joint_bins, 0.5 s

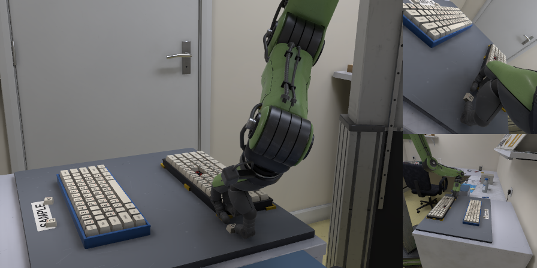R joints 2 21 71 -107 137, 279 -391 12, -8 6 -99, -83 -56 3, 13, tips 17 27 106, 18 66 108, 6 44 74, -10 41 66. Torso joints 930. Base. Camera 934 -390 364, -96 -8 -28, -9 100 1

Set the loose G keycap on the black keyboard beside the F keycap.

128 128 128 128 128 11 128 132 128 129 121 128 128 128 128 128 128 128 128 128 128 128
